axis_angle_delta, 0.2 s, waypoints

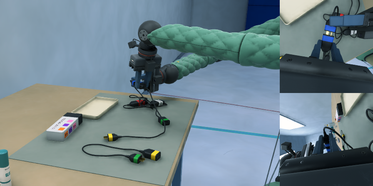R 799 577 120, 44 90 0, 0 0 -100, 17. L 754 623 127, 19 -17 -97, -66 -75 0, 29. Camera 370 1745 458, 31 -90 -29, -94 -34 2

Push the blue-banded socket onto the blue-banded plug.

right position: -0.8 0.8 0.1; rotation: 0.00 -0.11 0.99 0.2; gripper: 0.0
left position: 0.1 -0.1 0.0; rotation: -0.70 -0.67 -0.24 0.3; gripper: 0.0
